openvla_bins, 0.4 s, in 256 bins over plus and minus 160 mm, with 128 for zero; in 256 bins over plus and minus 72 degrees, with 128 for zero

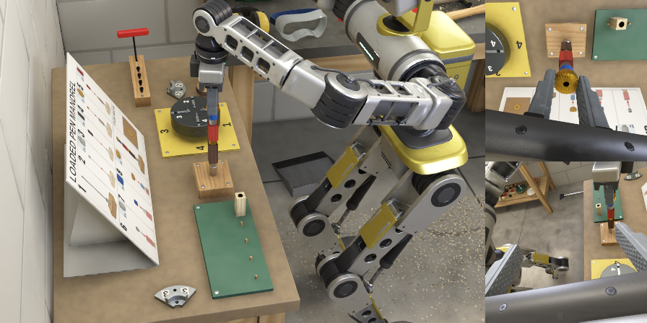R -40 -387 1570, 36 91 -20, -92 31 -22, 110. L -63 -121 1510, -3 75 66, -5 66 -75, 26. Base. Camera 1146, 3 -75 -66

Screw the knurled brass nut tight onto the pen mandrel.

128 128 128 128 128 128 255 128 128 128 128 137 136 0 128 128 128
